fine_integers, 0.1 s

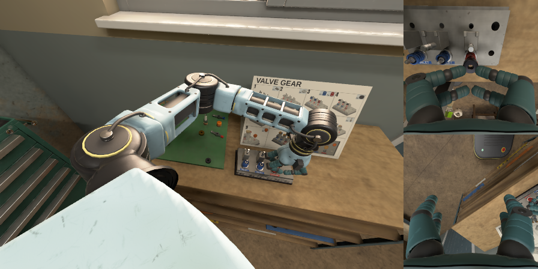R 376 -263 304, 0 0 -100, 0 100 0, 112, tips 19 -66 131, 19 66 131, -19 66 131, -19 -66 131. L 465 70 88, 0 0 -100, 64 -76 0, 12, tips 19 14 110, 19 -15 109, -19 -9 107, -19 9 107. Base. Head 51 50. Camera 102 59 566, 40 50 -77, 78 -63 0
37595,-26335,30433,2,-31400,-26,11170,1859,-6584,13116,1857,6569,13122,-1857,6569,13122,-1857,-6569,13122,46479,6981,8759,-29478,-10763,-4,1228,1858,1396,10960,1857,-1452,10938,-1857,-927,10689,-1857,902,10712,0,0,0,8887,8745

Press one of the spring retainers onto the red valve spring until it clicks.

37594,-26341,30429,2,-31399,-23,11170,1859,-6583,13116,1857,6567,13122,-1857,6567,13122,-1857,-6567,13122,46436,6972,7249,-29492,-10765,-27,0,1858,1068,10783,1857,-960,10641,-1857,-954,10677,-1857,879,10694,0,-6,-1,8884,8745
